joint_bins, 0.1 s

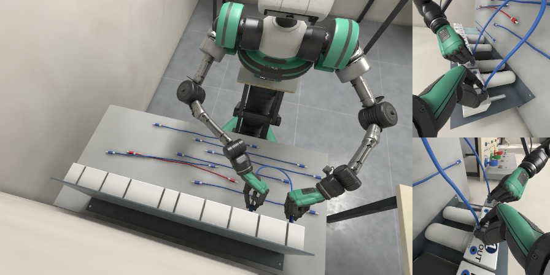R joints 60 21 -57 84 50 -43 -57, 638 36 205, 78 2 -63, -2 100 1, 1, tips 18 35 124, 16 57 126, 7 45 63, -10 43 56, -22 42 51. L joints 56 46 -47 88 83 -48 -82, 636 176 205, 71 0 -70, 0 100 0, 0, tips 17 -37 123, 16 -59 125, 7 -45 63, -11 -43 56, -22 -42 51. Torso joints 302. Base. Camera 811 -65 1022, -43 -14 -89, -27 96 -2

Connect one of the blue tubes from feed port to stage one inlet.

130 128 128 123 138 130 117 0 128 130 126 128 126 126 128 128 128 128 128 128 128 128 128 129 125 129 120 136 124 115 0 128 127 127 129 129 127 128 128 128 128 128 128 128 128 128 128 128 128 128
